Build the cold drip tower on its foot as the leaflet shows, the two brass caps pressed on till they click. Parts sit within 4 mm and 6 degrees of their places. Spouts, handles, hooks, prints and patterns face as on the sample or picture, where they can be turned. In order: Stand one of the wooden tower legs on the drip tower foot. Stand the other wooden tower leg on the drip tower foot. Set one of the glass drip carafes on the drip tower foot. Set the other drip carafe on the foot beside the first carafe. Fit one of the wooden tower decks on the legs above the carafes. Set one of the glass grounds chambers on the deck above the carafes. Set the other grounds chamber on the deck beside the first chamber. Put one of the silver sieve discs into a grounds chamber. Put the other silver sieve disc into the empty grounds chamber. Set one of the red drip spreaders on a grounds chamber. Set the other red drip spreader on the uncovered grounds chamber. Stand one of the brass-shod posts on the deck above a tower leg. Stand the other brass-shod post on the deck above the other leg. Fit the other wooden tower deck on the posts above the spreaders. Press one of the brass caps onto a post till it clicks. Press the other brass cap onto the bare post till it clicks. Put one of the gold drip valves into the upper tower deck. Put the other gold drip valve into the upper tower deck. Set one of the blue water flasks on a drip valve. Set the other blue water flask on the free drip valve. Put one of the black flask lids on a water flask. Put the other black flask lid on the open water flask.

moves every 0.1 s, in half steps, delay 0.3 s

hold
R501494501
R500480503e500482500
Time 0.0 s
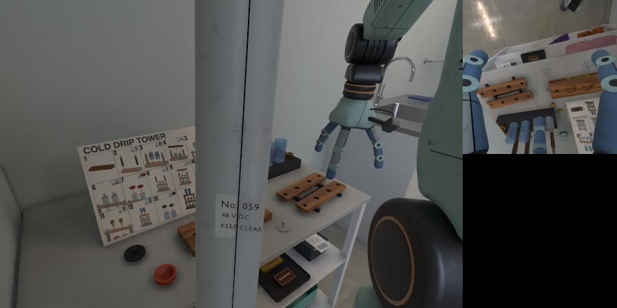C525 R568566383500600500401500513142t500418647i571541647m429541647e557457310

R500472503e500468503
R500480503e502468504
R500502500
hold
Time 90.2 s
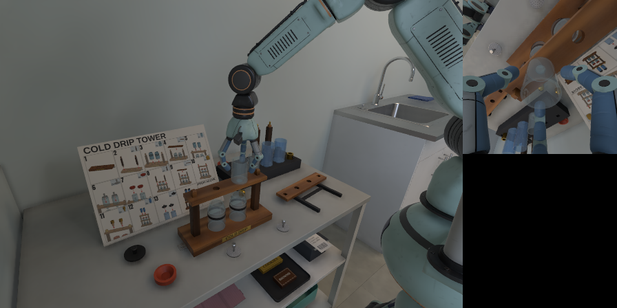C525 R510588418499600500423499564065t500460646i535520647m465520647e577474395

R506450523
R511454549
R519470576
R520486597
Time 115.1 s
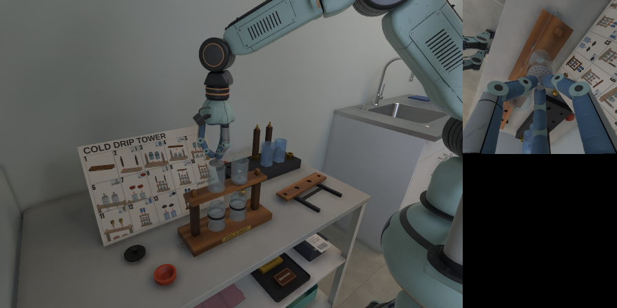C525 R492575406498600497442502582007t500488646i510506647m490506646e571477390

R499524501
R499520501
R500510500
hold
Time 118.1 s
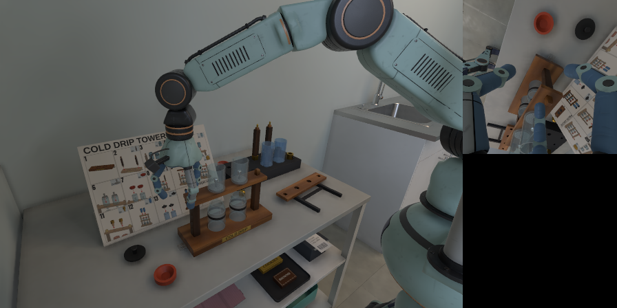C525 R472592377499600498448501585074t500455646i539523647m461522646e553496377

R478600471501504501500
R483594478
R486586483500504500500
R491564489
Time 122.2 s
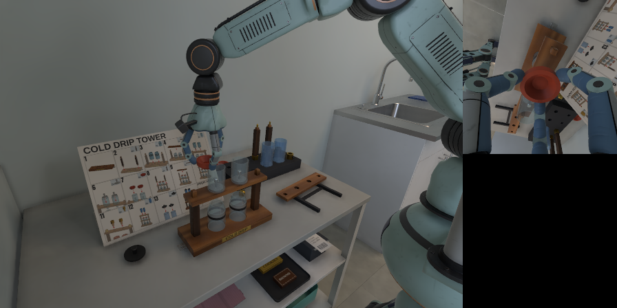C525 R488574398499600500454500589049t500468646i529517647m471517646e568479386

R502502504
hold
hold
R500510497
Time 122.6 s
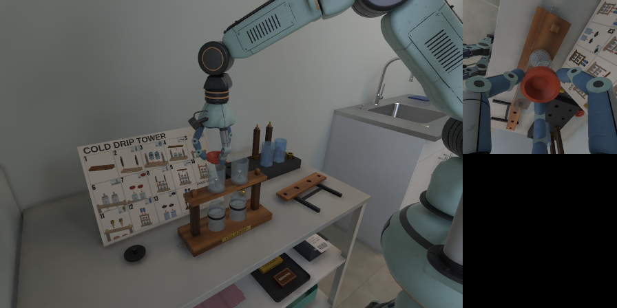C525 R492576406499600500454500589049t500468646i529517647m471517646e570478389

R500520497
R501524499
R500522500
R500518500
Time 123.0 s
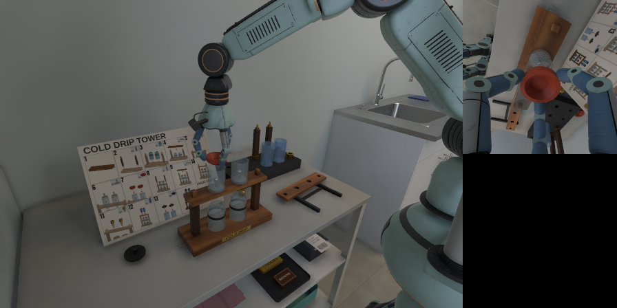C525 R492577406499600500454500589049t500468646i529517647m471517646e570478389

R500514500
R500508500i488494496m510493497
R500504500
hold
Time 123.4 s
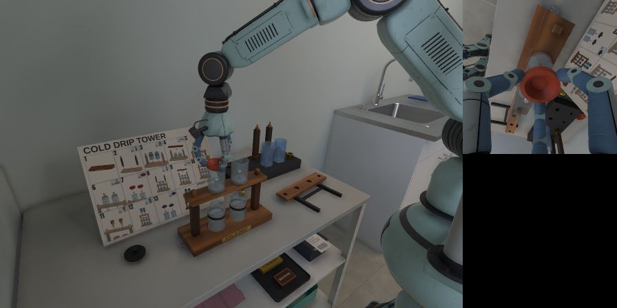C525 R492582406500600500454500589049t500468646i529517647m471517646e569480389

hold
R500500500t500504499i494497498m505497498
R500498500t500501500i500500501m501500500
Rt500498500i502501500m498501500
R500498500t500496500i504502500m497502500
Rt500491500i507504499m493504500
Rt500492500i507503500
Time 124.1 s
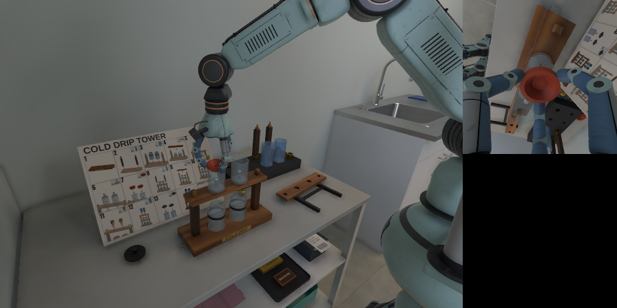C525 R492582406500600500454500589051t500467647i529518647m470517646e568480389

Ri505502500m496503500
Rm499501500
R500490500
R500478500
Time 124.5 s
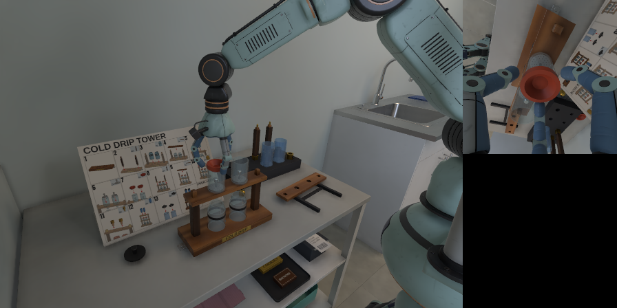C525 R492582406499600500454500589066t500459647i535521647m464520647e568480389

R502466510501502501500
R502458527503506503500
R507460554503510506500
R510466579503516508500
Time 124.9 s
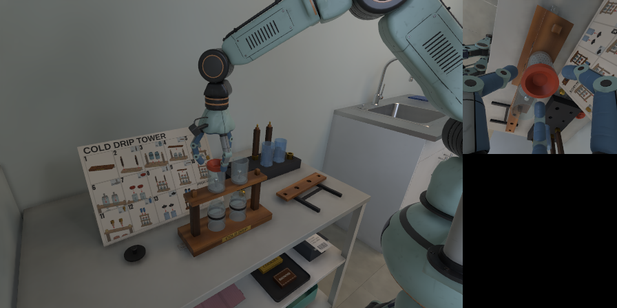C525 R492579406499600500454499589068t500458646i536521647m464521646e569479389

R513484599504518510500
R515502606506520511500
R518520603509520511500
R518532600509520511500t500499500i501501500m499501500
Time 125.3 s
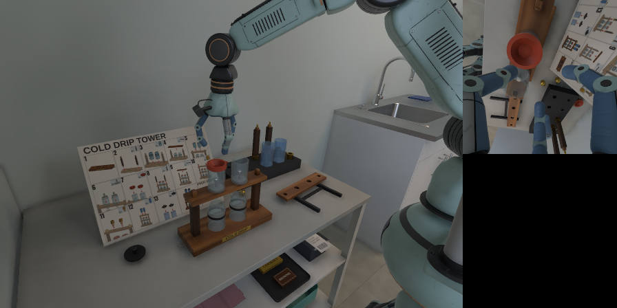C525 R494571419494600503462495593068t500458646i536521647m464521646e574476392

R516540599507520513500t500492500i507504500m493504500
R516546596507522513500
R516550593507520513500t500493500
R515554594509520511500
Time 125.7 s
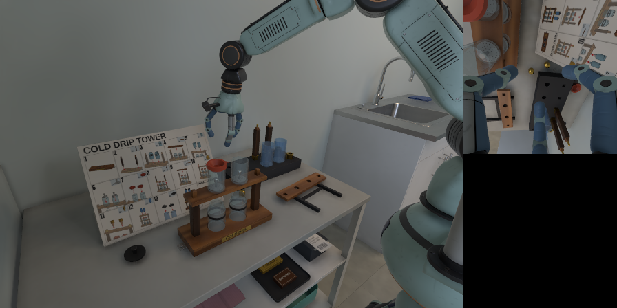C525 R497576442487599509477488597069t500458646i537521647m463521646e576477401

R510552593509520511500
R506552595507520513500
R503548598507520513500
R499546599507522513500
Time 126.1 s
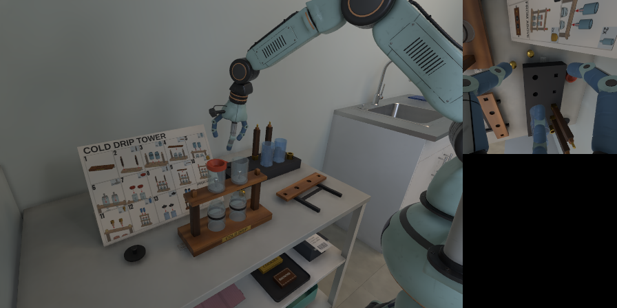C525 R500587463481597517494482598083t500450646i543525647m457525646e576483410

R492544598507522513500
R488544596507520513500
R484548595509520511500
R482556591509520511500
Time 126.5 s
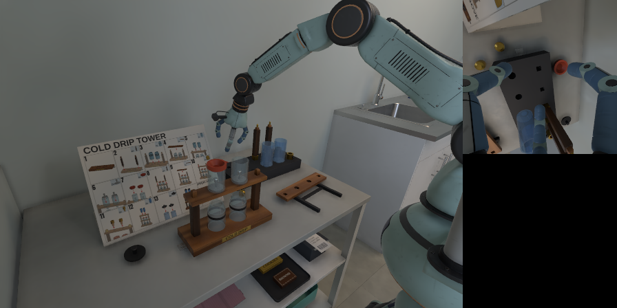C525 R500597485475594524511478597084t500449646i543525647m457525646e574493420

R482566582507520513500
R482576574507520513500
R482580565507520513500
R481578551509520511500
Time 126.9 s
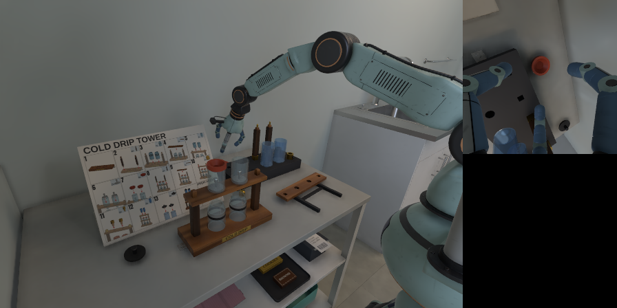C525 R497608505472590533527475593084t500449646i543525647m457525646e571510430

R488564536507516510500
R491548521506510508500
R495526511504506504500
hold
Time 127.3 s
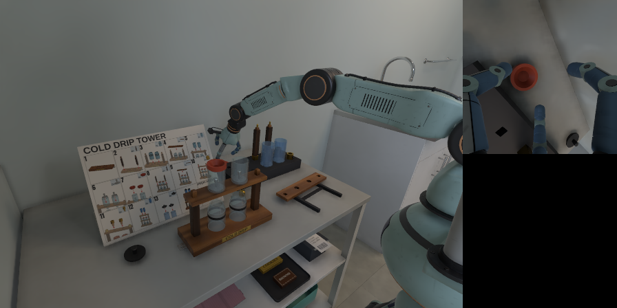C525 R494625518470586541543474586084t500449646i543525647m457525646e568533436

hold
hold
R500502500
R500508500
